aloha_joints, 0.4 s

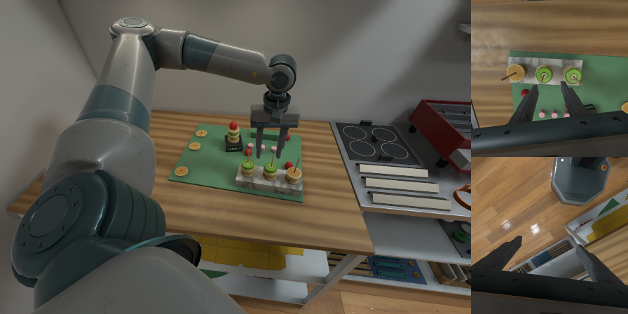R joints 84 47 -57 127 -76 115 -99, 463 -242 238, 0 0 -100, 0 100 0, 128. L joints 110 60 -112 119 -84 81 -78, 517 341 128, 0 1 -100, -73 69 0, 53. Torso joints 671. Base. Head 47 44. Camera 111 60 580, 49 53 -70, 73 -68 0
[1.918, 1.054, -1.957, 2.070, -1.467, 1.421, -1.353, 0.41, 1.459, 0.824, -0.998, 2.209, -1.328, 2.007, -1.724, 1.00, 0.671, 0.000, 0.000, 0.000, 0.820, 0.768]

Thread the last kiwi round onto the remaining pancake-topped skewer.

[1.982, 1.141, -1.969, 1.839, -1.419, 1.505, -1.669, 0.41, 1.461, 0.823, -0.997, 2.208, -1.327, 2.008, -1.724, 1.00, 0.670, 0.000, 0.000, 0.000, 0.819, 0.768]
